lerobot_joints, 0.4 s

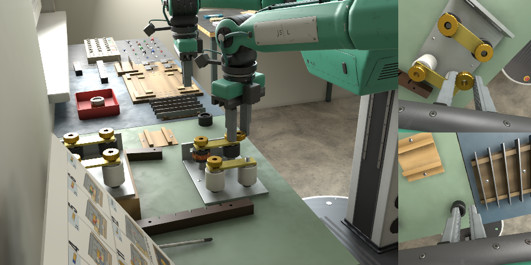R joints 91 40 -86 117 93 -93 88, 496 -135 122, 0 1 -100, -19 -98 -1, 15. L joints 109 46 -110 118 98 -78 0, 502 195 107, 1 0 -100, -93 -36 -1, 29. Torso joints 488. Base. Camera 879 964 504, -32 -85 -42, -93 37 -3
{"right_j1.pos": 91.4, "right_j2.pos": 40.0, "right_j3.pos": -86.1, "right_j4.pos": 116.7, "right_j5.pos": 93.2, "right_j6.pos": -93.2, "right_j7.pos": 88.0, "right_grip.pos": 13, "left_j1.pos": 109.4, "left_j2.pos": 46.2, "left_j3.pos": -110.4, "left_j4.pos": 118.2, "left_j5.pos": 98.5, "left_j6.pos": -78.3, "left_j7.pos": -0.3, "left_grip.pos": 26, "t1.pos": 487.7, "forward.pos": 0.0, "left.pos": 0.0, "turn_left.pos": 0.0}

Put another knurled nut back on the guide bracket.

{"right_j1.pos": 91.4, "right_j2.pos": 40.0, "right_j3.pos": -86.1, "right_j4.pos": 116.7, "right_j5.pos": 93.2, "right_j6.pos": -93.2, "right_j7.pos": 88.0, "right_grip.pos": 13, "left_j1.pos": 114.0, "left_j2.pos": 47.6, "left_j3.pos": -111.9, "left_j4.pos": 117.9, "left_j5.pos": 102.1, "left_j6.pos": -79.6, "left_j7.pos": 42.6, "left_grip.pos": 0, "t1.pos": 487.5, "forward.pos": 0.0, "left.pos": -0.1, "turn_left.pos": 0.0}
